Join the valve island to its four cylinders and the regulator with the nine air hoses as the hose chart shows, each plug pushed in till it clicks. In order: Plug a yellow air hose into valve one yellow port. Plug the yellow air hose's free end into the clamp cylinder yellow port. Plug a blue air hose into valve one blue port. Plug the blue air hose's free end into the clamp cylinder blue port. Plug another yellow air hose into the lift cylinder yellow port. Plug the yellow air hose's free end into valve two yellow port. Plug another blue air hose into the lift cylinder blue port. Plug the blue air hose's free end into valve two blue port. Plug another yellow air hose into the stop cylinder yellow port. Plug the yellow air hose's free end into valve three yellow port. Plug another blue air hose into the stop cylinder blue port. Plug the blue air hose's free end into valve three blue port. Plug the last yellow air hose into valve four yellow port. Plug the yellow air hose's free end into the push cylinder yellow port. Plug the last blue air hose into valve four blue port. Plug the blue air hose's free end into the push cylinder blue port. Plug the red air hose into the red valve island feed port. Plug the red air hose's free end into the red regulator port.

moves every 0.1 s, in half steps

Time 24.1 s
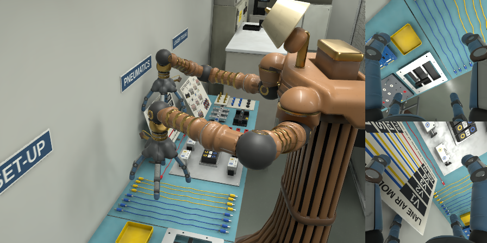C526 R480683666500600500495500400195t500390679i609500679m500609679r391500679e540656739 L483694526500600500505500600195t500610679i610500679m500390679r390500679e554615450

R503498501 L503498501
R504476501e498470501
R504444501e505418509 Le494502502
R516420497e515378514
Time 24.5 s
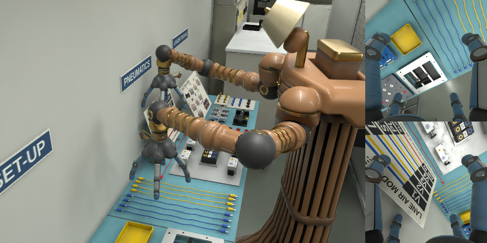C526 R481676666500600500495500400195t500390679i609500679m500609679r391500679e541648741 L483694526500600500505500600195t500610679i610500679m500390679r390500679e554615450

R533412492e528362513
R553426488e541372515
R569450484e550390516
R557476488e538432512
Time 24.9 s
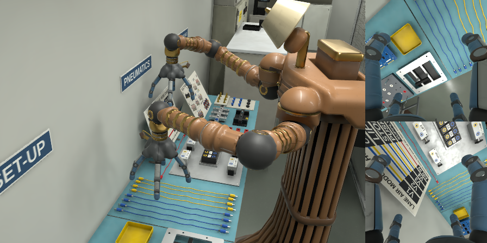C526 R492662663499600501495501400195t500390679i609500679m500609679r391500679e550620744 L483694526500600500505500600195t500610679i610500679m500390679r390500679e554615450

R528492494e514476504
hold
hold
hold
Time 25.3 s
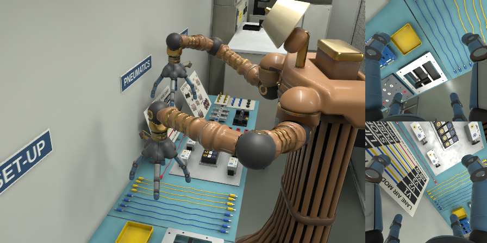C526 R493662662500600500495500400195t500390679i609500679m500609679r391500679e552617745 L483694526500600500505500600195t500610679i610500679m500390679r390500679e554615450

hold
R507496502
R507496502
R506496500
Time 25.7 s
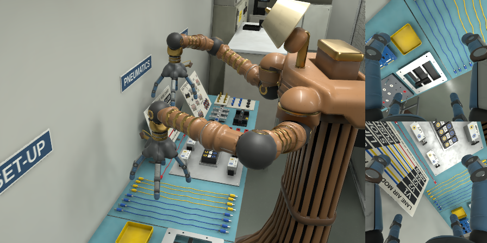C526 R494662662500600500495500400195t500390679i609500679m500609679r391500679e552617745 L483694526500600500505500600195t500610679i610500679m500390679r390500679e554615450

R504498501
hold
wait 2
R503496501 L503496501
R503490501e497492497 L503490501e494494502
